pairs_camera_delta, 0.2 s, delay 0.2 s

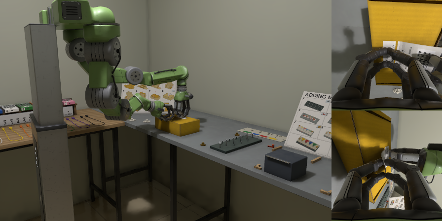R 31 20 1764, 72 27 64, 31 -95 5, 0, tips 18 -12 143, 18 2 140, -18 3 141, -18 -10 143. L 98 28 1819, 2 98 22, -78 15 -61, 0, tips 18 5 145, 18 -4 145, -18 -5 145, -18 5 145. Base. Camera 510, -1 -98 -22

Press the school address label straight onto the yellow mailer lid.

R: position x=-1 y=-1 z=+0 rotation rx=+0.1 ry=+0.0 rz=+0.1 grip=+9 thumb thumb_x=+0 thumb_y=-5 thumb_z=+1 index index_x=+0 index_y=+7 index_z=+2 middle middle_x=+0 middle_y=+6 middle_z=+2 ring ring_x=+0 ring_y=-5 ring_z=+1 | L: position x=-2 y=+14 z=+2 rotation rx=+0.0 ry=-0.3 rz=+0.6 thumb thumb_x=+0 thumb_y=-23 thumb_z=-12 index index_x=+0 index_y=+30 index_z=-19 middle middle_x=+0 middle_y=+28 middle_z=-18 ring ring_x=+0 ring_y=-30 ring_z=-18 | base forward=+0 left=+0 turn_left=+0.0
